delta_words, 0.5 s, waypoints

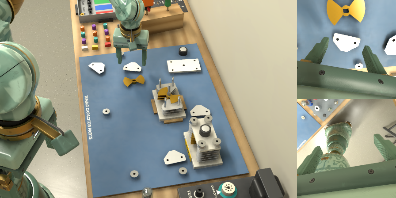R -178 556 362, 0 100 0, -30 0 -95, 110. L -57 952 1067, 0 100 0, -99 0 13, 73. Base. Camera 1864, 0 73 68, 100 0 0

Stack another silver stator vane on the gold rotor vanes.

R right 1 down 1 tipaway 0 L down 24 tipaway 0 B500500499
